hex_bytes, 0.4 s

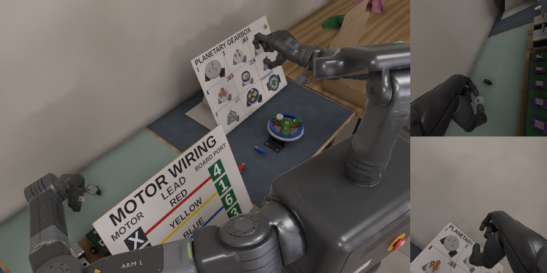R 160 614 937, -52 67 52, -56 -74 37, 20, tips 17 23 107, 17 71 108, 7 44 74, -10 41 66, -21 39 59. L -371 907 616, 1 100 1, 5 1 -100, 10, tips 18 -29 107, 18 -63 108, 6 -44 65, -10 -42 58, -21 -41 53. Base. Camera 958, 0 72 70, 100 0 0

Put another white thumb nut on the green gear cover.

800800800800800800CB380080080080080080080080080080080080080080080095B75246196379C7C6F06800800800800800800800800800800800800800800800800800800
